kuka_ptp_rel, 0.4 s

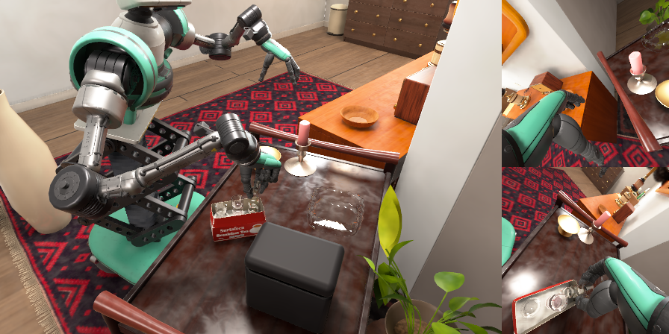R joints 6 57 24 119 84 -87 -40, 436 -350 803, -1 -9 -100, 56 83 -8, 18, tips 15 26 124, 23 60 125, 6 59 125, -10 43 56, -22 42 51. L joints 64 46 -36 130 48 -99 46, 498 138 886, -1 0 -100, -98 18 1, 96, tips 15 12 123, 21 -106 124, 4 -106 125, -13 -107 122, -28 -104 102. Torso joints 131. Camera 452 -965 1333, -4 80 -60, 100 4 0

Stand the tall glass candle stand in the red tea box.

R: PTP_REL {A1 -0.08, A2 -0.09, A3 -0.06, A4 -0.07, A5 -0.08, A6 0.10, A7 -0.12}
R: GRIP(2.6)
R: SET_thumb({thumb_x -1.4, thumb_y -0.1, thumb_z 0.1})
L: PTP_REL {A1 0.11, A2 -0.12, A3 -0.10, A4 -0.08, A5 -0.06, A6 -0.07, A7 0.01}
